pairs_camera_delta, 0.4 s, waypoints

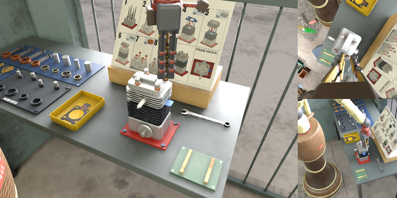R 45 -82 612, 2 78 62, -7 -62 78, 20. Camera 542, -1 -78 -62

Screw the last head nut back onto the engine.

position x=+0 y=+0 z=+0 rotation rx=+0.0 ry=+0.1 rz=+0.0 grip=-13
